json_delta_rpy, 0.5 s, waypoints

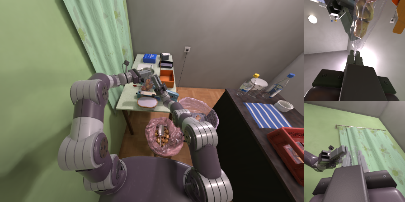R 620 39 1086, 31 49 82, 91 -40 -11, 22. L 597 79 1135, 55 -83 -5, 84 55 -1, 6. Base. Head 5 48. Camera 22 8 1504, 66 6 -74, 9 -100 0

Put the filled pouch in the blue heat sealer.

{"right": {"position": {"x": 0.1, "y": 0.0, "z": -0.2}, "rotation": {"roll": 0.0, "pitch": -0.4, "yaw": 0.0}, "grip": 0.16}, "left": {"position": {"x": -0.2, "y": -0.1, "z": 0.1}, "rotation": {"roll": 0.1, "pitch": 0.0, "yaw": 0.0}}}
